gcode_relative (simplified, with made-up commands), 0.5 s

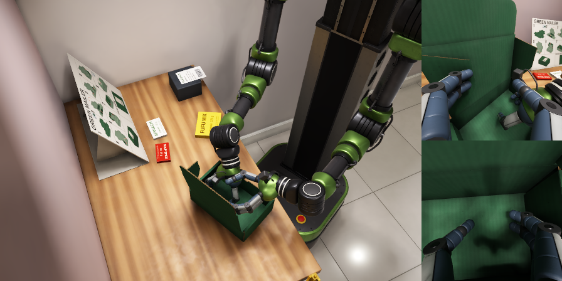R 572 -48 22, 43 -6 -90, -2 -100 6, 60, tips 0 -39 146, 12 38 146, -12 38 146. L 598 27 170, 68 -67 -29, -70 -71 0, 70, tips 0 45 145, 12 -41 147, -12 -43 147. Base. Camera 1060 364 1158, -46 -41 -79, -66 75 -1

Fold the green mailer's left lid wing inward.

T1 G91 G1 X-0.3 Y0.0 Z0.2 A0.0 B0.0 C0.0 S62.3
T1 M100 (middle) 0.0 -0.2 0.9
T2 G91 G1 X-35.5 Y58.2 Z-2.7 A0.0 B0.0 C0.0 S72.6
T2 M100 (index) 0.0 -1.5 -0.1
